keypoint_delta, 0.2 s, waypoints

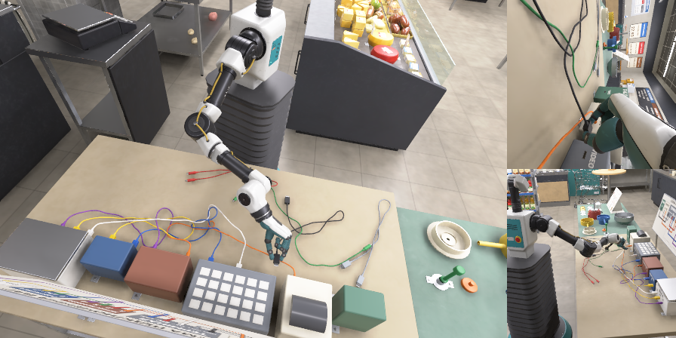R 133 848 368, -5 71 -70, 100 0 -8, 6, tips 15 32 124, 15 62 126, 6 45 63, -10 43 56, -22 41 51. Base. Camera 910, 5 75 66, 100 -7 0

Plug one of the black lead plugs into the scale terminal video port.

R485508477492498501479498499t502516495i502485495m500500500r500500500l500500500 B500500500
